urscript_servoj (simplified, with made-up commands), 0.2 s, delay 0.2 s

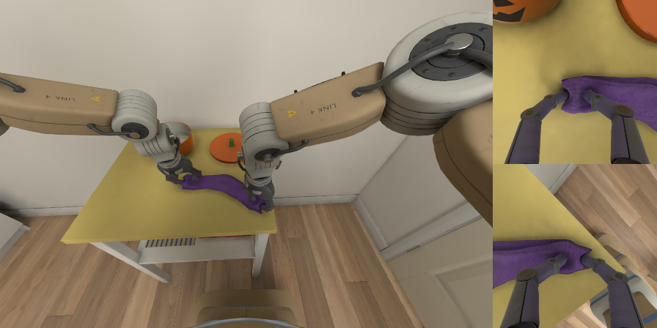R joints 115 -11 -120 88 -60 15 -36, 396 -37 17, 12 -5 -99, -70 -71 -5, 23, tips 0 -21 146, 0 19 147. L joints 111 22 -121 97 -59 -2 -98, 481 204 17, 26 -1 -96, 12 -99 4, 25, tips 0 22 146, 0 -19 147. Torso joints 370. Base. Head 0 46. Camera 116 1 480, 69 0 -72, 0 -100 0
right: servoj([2.0065, -0.1951, -2.1020, 1.5372, -1.0465, 0.2681, -0.6336])
right: rq_move(208)
right: set_thumb([0.000, -0.021, 0.146])
right: set_index([0.000, 0.019, 0.147])
left: servoj([1.9449, 0.3772, -2.1110, 1.7017, -1.0380, -0.0321, -1.7069])
left: rq_move(205)
left: set_thumb([0.000, 0.022, 0.146])
left: set_index([0.000, -0.019, 0.147])
set_torso([0.370])
set_base([0.000, 0.000, 0.0000])
set_head([0.0000, 0.8006])

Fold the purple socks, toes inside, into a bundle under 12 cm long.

right: servoj([2.0023, -0.1982, -2.1055, 1.5322, -1.0462, 0.2694, -0.6353])
right: rq_move(223)
right: set_thumb([0.000, -0.022, 0.146])
right: set_index([0.000, 0.010, 0.147])
left: servoj([1.9407, 0.3728, -2.1144, 1.6971, -1.0397, -0.0312, -1.7069])
left: rq_move(218)
left: set_thumb([0.000, 0.023, 0.146])
left: set_index([0.000, -0.012, 0.147])
set_base([0.000, 0.000, 0.0002])
